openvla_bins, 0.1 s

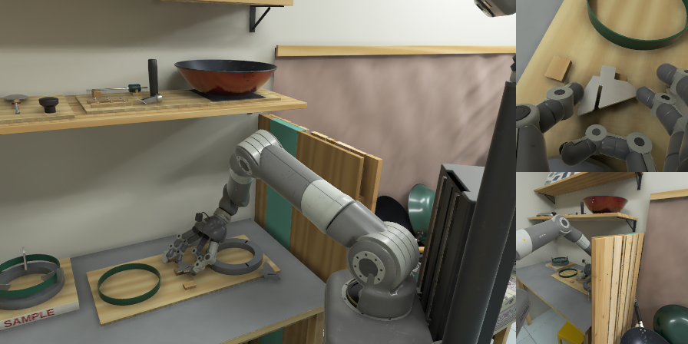R -224 301 1352, -54 80 -24, -70 -27 67, 63, tips 0 -34 176, 30 71 178, 0 52 178, -30 -25 119. Base. Camera 809, 4 -93 -35

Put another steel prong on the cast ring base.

136 121 126 134 133 115 80 128 128 128 128 128 128 128 128 128 128 128 128 128 128 128
